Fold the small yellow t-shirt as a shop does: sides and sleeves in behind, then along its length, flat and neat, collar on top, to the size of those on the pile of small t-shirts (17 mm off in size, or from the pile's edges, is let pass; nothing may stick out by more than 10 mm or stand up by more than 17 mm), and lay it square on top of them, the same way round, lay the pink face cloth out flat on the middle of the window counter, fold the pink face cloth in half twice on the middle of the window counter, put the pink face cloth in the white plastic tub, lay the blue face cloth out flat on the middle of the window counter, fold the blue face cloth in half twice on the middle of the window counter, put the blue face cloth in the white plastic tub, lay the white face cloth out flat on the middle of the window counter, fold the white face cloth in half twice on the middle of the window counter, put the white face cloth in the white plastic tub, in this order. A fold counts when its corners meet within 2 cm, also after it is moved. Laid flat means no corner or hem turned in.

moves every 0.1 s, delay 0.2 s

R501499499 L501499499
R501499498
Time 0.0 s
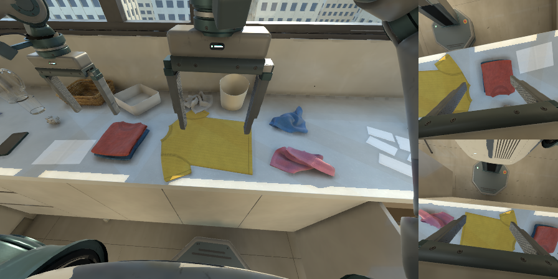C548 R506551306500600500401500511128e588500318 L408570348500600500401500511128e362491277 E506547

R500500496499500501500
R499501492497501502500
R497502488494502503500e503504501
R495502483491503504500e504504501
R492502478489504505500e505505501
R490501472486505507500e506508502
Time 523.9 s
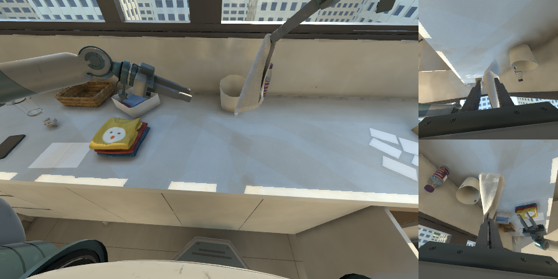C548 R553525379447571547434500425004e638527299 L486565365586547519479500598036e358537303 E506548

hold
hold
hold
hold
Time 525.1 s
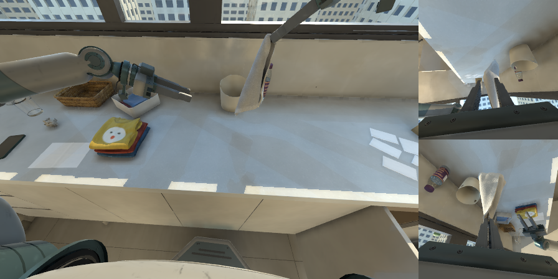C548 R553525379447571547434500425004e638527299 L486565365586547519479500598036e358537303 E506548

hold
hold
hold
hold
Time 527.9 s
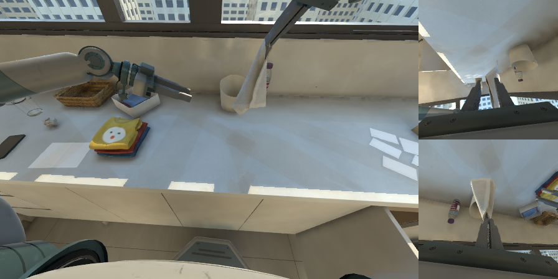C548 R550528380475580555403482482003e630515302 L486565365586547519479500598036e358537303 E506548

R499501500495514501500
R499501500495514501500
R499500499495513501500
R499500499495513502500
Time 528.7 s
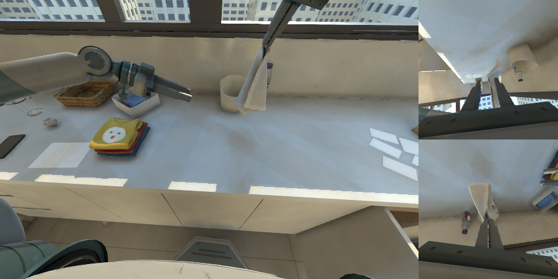C548 R549529381489585551404478516003e622509306 L486565365586547519479500598036e358537303 E506548

hold
hold
hold
hold
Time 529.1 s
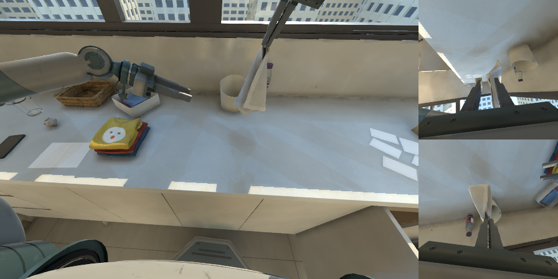C548 R549529381492587549406478525003e620507307 L486565365586547519479500598036e358537303 E506548

hold
hold
hold
hold
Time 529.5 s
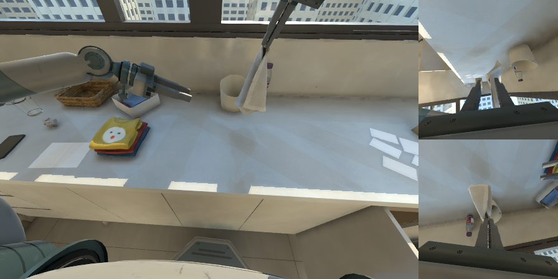C548 R549529381492587549406478525003e619507307 L486565365586547519479500598036e358537303 E506548

hold
hold
hold
hold
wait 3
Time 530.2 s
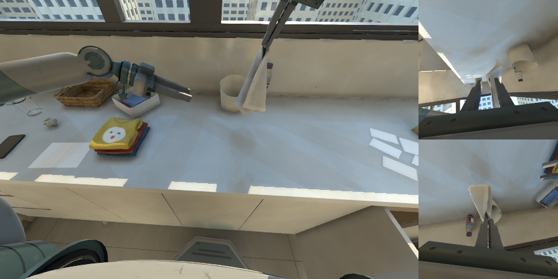C548 R549529381492587549406478525003e619507307 L486565365586547519479500598036e358537303 E506548

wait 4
L508502498500500499500
L516505498500500498497
L524508498501500498500
R501500499 L528509498501500497500
L532511498501500497500
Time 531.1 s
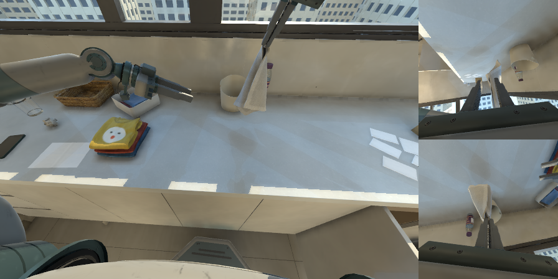C548 R549529381492587549406478525003e619507308 L488566365587546519479500598034e359538305 E506548

L535513499501500496500e520501523
L538513500501500495500e523499525
L540514501501500495497
L542514502501500495500
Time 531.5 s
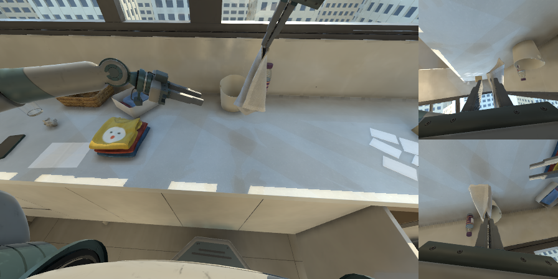C548 R549529381492587549406478525003e619507307 L498570365588543519479500598033e364538311 E506548

L543514502501500495500
L543514503501500496500
L542514503501500496500
L540512504
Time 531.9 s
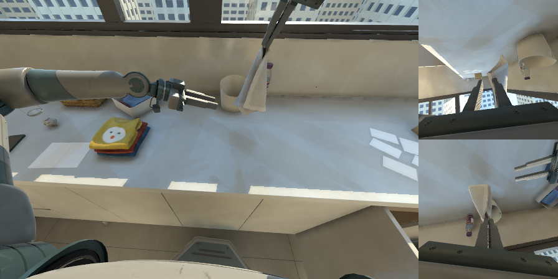C548 R549529381492587549406478525003e619507307 L512575366591537519479500598030e373537319 E506548

L537512505
L534510506
L531509506
L528508506
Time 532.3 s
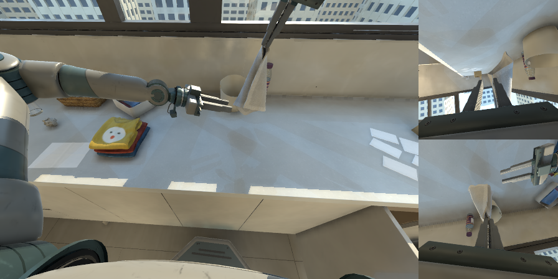C548 R549529381492587549406478525003e619507307 L525580368592534519480500598030e386532328 E506548

L523507505e531493514
L515504503e519499509
Le509502505
hold
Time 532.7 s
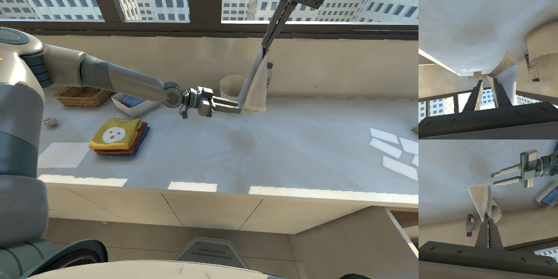C548 R549529381492587549406478525003e619507307 L535583370592534519480500598030e399525334 E506548

hold
hold
hold
hold
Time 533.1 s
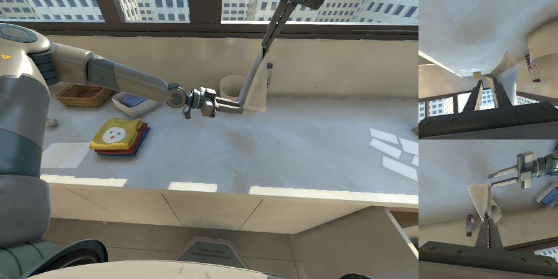C548 R549529381492587549406478525003e619508307 L537584371592534519479500598030e401524335 E506548

hold
L501499497
hold
hold
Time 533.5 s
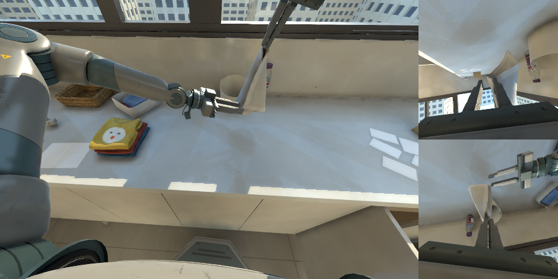C548 R549529381492587549406478525003e619508307 L537584371592534519479500598030e401524335 E506548

hold
L502499498
L503499499
L504500500
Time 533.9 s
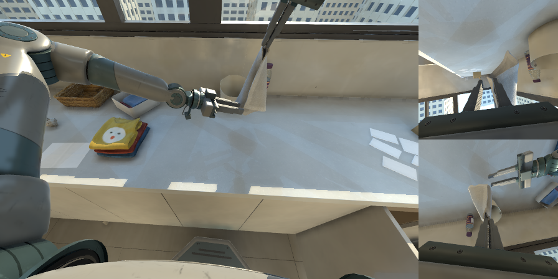C548 R549529381492587549406478525003e619508307 L537584371592534519479500598030e401523335 E506548

L505500500
L505500501
L505499503
L505499505
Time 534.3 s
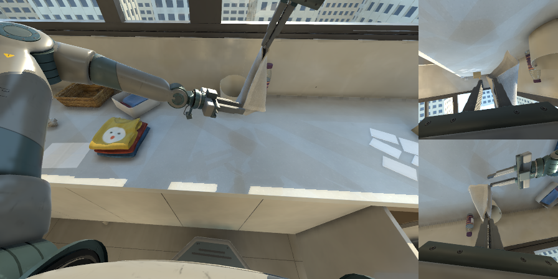C548 R549529381492587549406478525003e619508307 L538584371592534519479500598030e403523335 E506548

L504499506
L504499506
L503499507
L503499506
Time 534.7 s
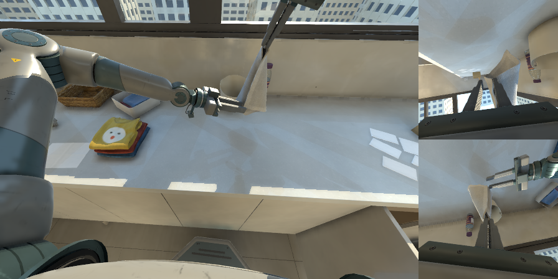C548 R549529381492587549406478525003e619508307 L540584373592534519479500598030e403526336 E506548

L502499506
hold
hold
hold
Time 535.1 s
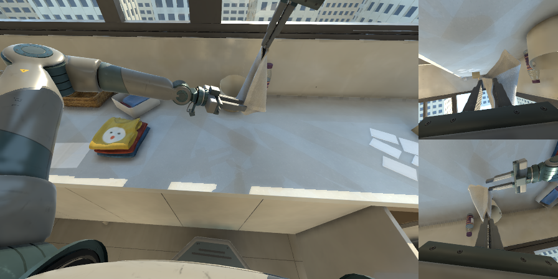C548 R549529381492587549406478525003e619508307 L541584376592534519479500598030e402533337 E506548

hold
hold
hold
hold
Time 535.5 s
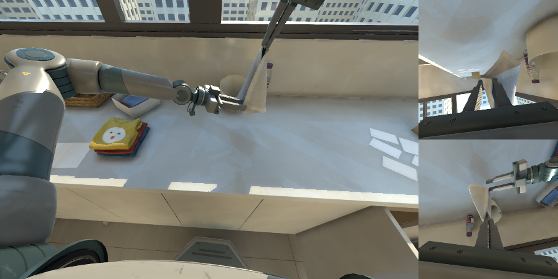C548 R549529381492587549406478525003e619508307 L541584377592534519479500598030e402535337 E506548

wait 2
L502499498
L504500498
L506500499
L507500499
L508500499
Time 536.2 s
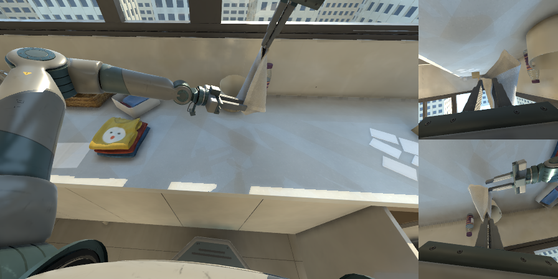C548 R549529381492587549406478525003e619508307 L541584377592534519479500598030e402535337 E506548

L508500499
L508499499
L507499499
L507499499
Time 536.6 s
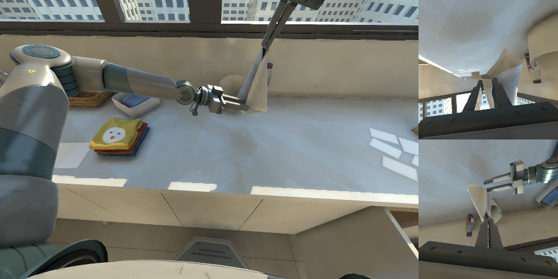C548 R549529381492587549406478525003e619508307 L544585377592534519480500598030e405534338 E506548

L505499499
L503499498
hold
L501499497
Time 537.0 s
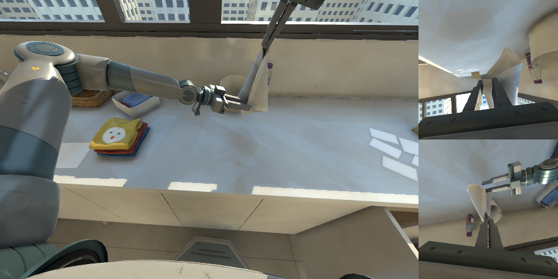C548 R549529381492587549406478525003e619508307 L546585378592534519479500598030e407532339 E506548

hold
hold
hold
L501500497
L503500494500502500500
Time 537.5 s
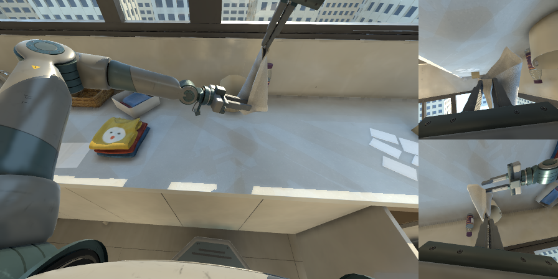C548 R549529381492587549406478525003e619508307 L546585378592534519479500598030e408531339 E506548

L501499494500504500500
L499500495500506500500
L496499496500508500500
L498499494500509500500
L500498492500511499500
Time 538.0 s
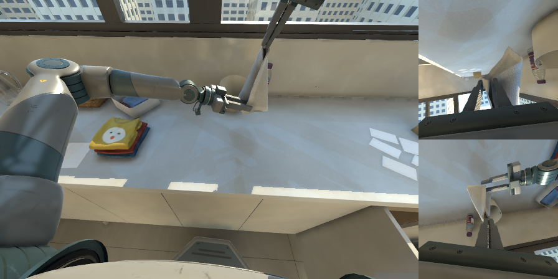C548 R549529381492587549406477525003e619508307 L546585377592535516483500599030e405544339 E506548

L502498491500511499500
L502499491500512499500
L503499493500512500500
L504499493500511500500
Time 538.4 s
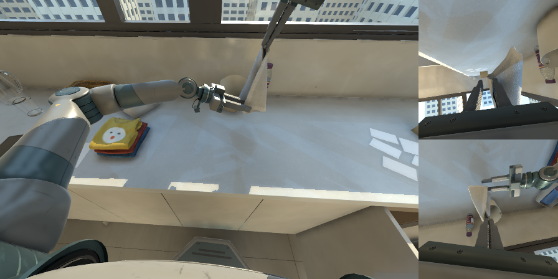C548 R549529381492587549406478525003e619508307 L546585375594535505495500600030e404561339 E506548

L505499493500511500500
L505499493500510499500
L505499495500508499500
L505499495500507499500
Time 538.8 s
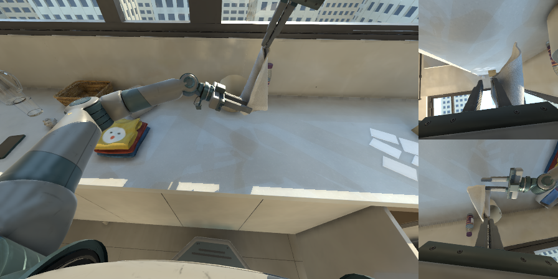C548 R549529381492587549406478525003e619508307 L547585373593535492508500600030e408568339 E506548

hold
hold
hold
hold
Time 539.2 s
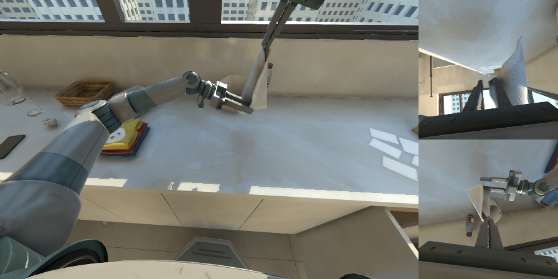C548 R549529381492587549406478525003e619508307 L549585371593534484517500599030e413572340 E506548

hold
hold
L499499500
L499499501
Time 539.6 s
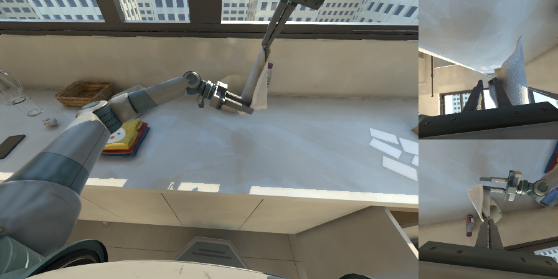C548 R549529381492587549406478525003e619508307 L549585371593534484517500598030e413572340 E506548

hold
hold
hold
hold
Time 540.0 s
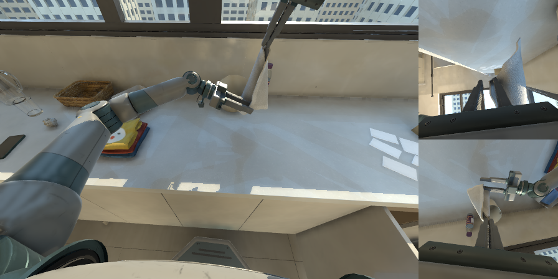C548 R549529381492587549406478525003e619508307 L549585372593534484517500599030e413572340 E506548

hold
hold
hold
hold
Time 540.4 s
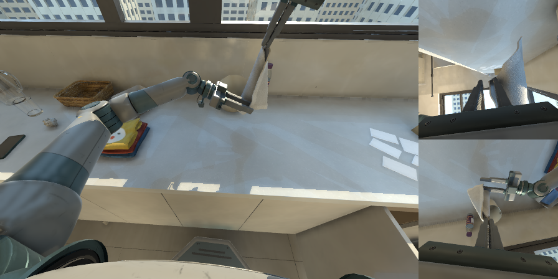C548 R549529381492587549406478525003e619508307 L549585372593534484517500599030e413572340 E506548

hold
hold
L501499500500500501496
L502499501
L503499502501500500496
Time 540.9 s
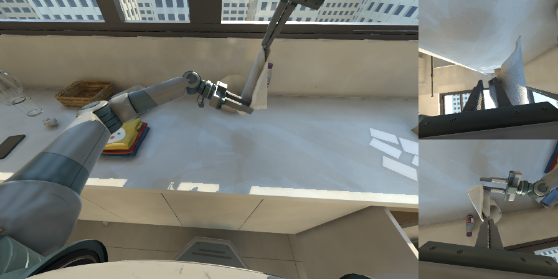C548 R549529381492587549406478525003e619508307 L549585372593534484517500599030e413572340 E506548

L502499502
L501499502500500500496
hold
L500499499500500500496
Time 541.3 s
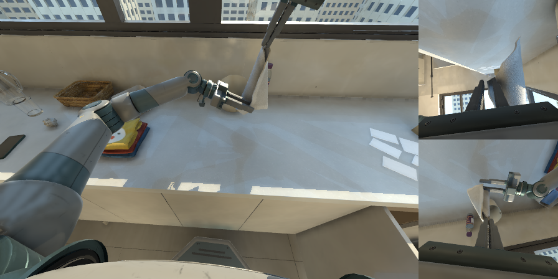C548 R549529381492587549406478525003e619508307 L550585373593534484517500598019e414572340 E506548

hold
L500499498500500500496
L500499499500500500500
L500499499500500500497
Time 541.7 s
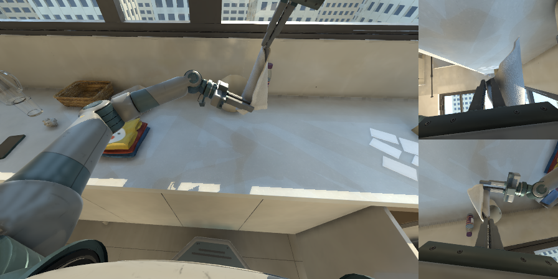C548 R549529381492587549406478525003e619508307 L550585373593534484517500598011e415572340 E506548

hold
L499499499500500500497
hold
hold
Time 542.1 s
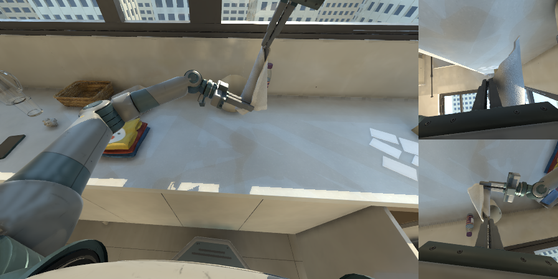C548 R549529381492587549406478525003e619508307 L550585373593534484517500598003e415572340 E506548

hold
hold
L500499499500500500505
hold
